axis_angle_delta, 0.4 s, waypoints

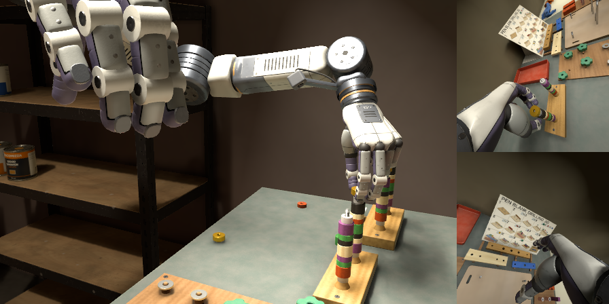R 633 54 356, 0 0 -100, 100 0 0, 96, tips 15 -12 123, 21 106 124, 4 106 125, -13 107 122, -28 104 102. L 536 541 151, -1 0 -100, -82 58 1, 28, tips 15 -26 124, 24 -68 125, 6 -69 125, -10 -41 58, -22 -40 53. Camera 870 -72 387, -70 67 -25, 69 72 0

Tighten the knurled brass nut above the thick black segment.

right position: 0.0 -0.1 0.0
left position: 0.1 -0.2 0.1; rotation: 0.00 0.00 1.00 50.1; gripper: 2.9; thumb: 0.0 0.0 0.0; index: 0.0 -0.1 0.0; middle: 0.0 0.0 0.0; ring: 0.0 0.1 0.8; little: 0.1 0.1 0.5
